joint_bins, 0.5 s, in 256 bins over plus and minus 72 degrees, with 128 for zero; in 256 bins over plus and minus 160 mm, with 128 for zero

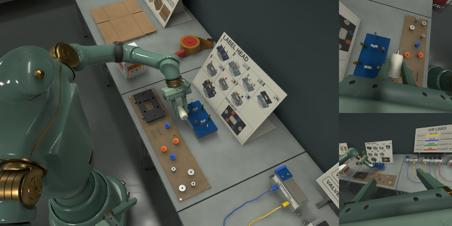R joints 13 69 33 125 -96 83 -37, 415 -320 1262, 64 65 -41, 73 -68 6, 110. L joints 44 48 -35 106 -132 93 -53, 502 211 978, 25 -50 -83, -89 -45 0, 31. Torso joints 356. Base. Camera 473 -530 2000, -2 58 -81, 100 3 0

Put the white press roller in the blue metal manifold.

128 128 129 128 128 128 128 255 143 117 121 92 131 125 108 1 128 128 128 128
